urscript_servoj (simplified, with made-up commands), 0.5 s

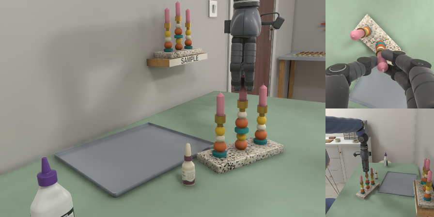R joints 136 56 -128 130 -76 19 65, 569 -339 203, -1 0 -100, -6 100 0, 4, tips 0 -14 175, 15 11 178, -15 13 177. Torso joints 474. Base. Camera 461 391 343, 40 -87 -27, -91 -41 -4
servoj([2.3701, 0.9724, -2.2358, 2.2774, -1.3242, 0.3395, 1.1412])
rq_move(249)
set_thumb([0.000, -0.014, 0.175])
set_index([0.015, 0.011, 0.178])
set_middle([-0.015, 0.013, 0.177])
set_torso([0.474])
set_base([0.000, 0.000, 0.0000])

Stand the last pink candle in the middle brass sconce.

servoj([2.3439, 0.9746, -2.2408, 2.2794, -1.3123, 0.3122, 1.1431])
rq_move(255)
set_thumb([0.000, 0.007, 0.165])
set_index([0.015, -0.005, 0.170])
set_middle([-0.015, -0.003, 0.171])
set_base([0.000, 0.000, 0.0002])
